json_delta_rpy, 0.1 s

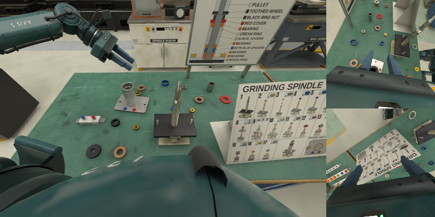R 386 -306 391, 0 0 -100, 0 100 0, 110. L 496 258 245, 19 -71 -68, -97 -26 0, 39. Base. Head 15 50. Camera 103 20 503, 62 17 -77, 26 -97 0

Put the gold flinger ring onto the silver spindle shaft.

{"left": {"position": {"x": 12.4, "y": 5.2, "z": -16.3}, "rotation": {"roll": 0.3, "pitch": 0.0, "yaw": -1.2}, "grip": 0.00}}
